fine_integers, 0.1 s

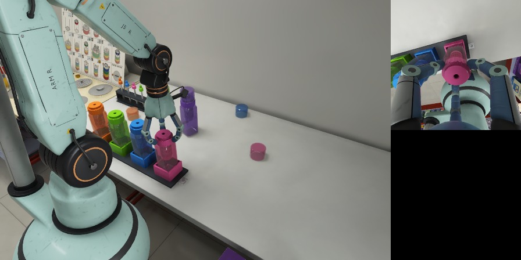R 235 -17 159, 0 0 -100, -70 -71 0, 50, tips 0 -32 145, 29 16 146, -29 16 146. Base. Camera -244 -507 671, 64 49 -59, 58 -81 -5
23468,-1729,15907,-29020,11939,20,4983,0,-3233,14540,2914,1615,14583,-2904,1589,14574,0,0,0

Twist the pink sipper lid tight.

23598,-1762,15922,-25022,18933,4,3493,0,-2371,14277,1361,915,14017,-1483,912,14101,-5,0,0
